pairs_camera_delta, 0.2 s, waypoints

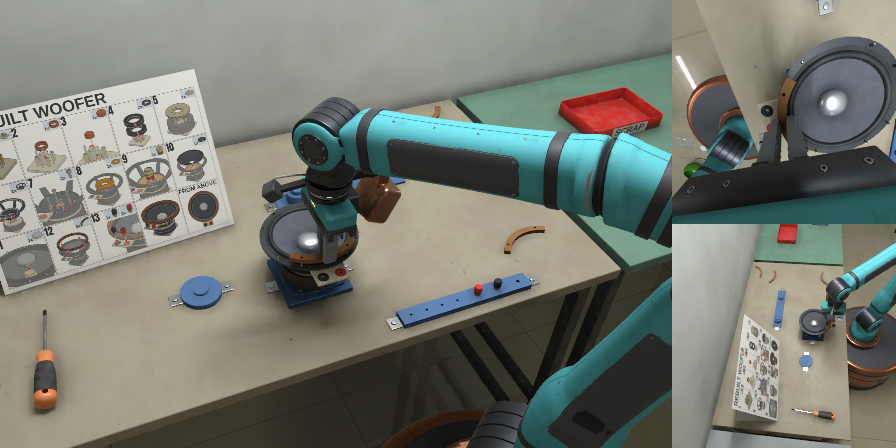R -14 44 1111, -3 75 66, -39 -61 69, 10. Camera 901, 3 -75 -66

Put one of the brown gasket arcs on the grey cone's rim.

position x=+0 y=+2 z=+2 grip=-10
